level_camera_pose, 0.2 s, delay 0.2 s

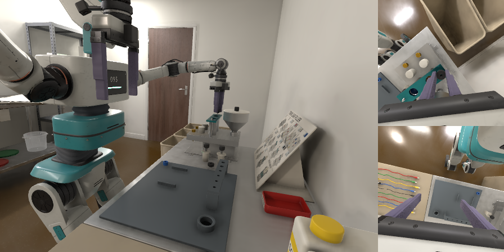R -177 47 511, 0 100 0, 23 0 97, 128. L 180 174 1144, 0 100 1, 72 -1 69, 28. Base. Camera 394, 1 24 97, 100 -6 0
R456512378500600500523500597128 L545544536500600501572499569028 B500500500

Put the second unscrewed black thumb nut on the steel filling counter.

L540536529500600501583500556000
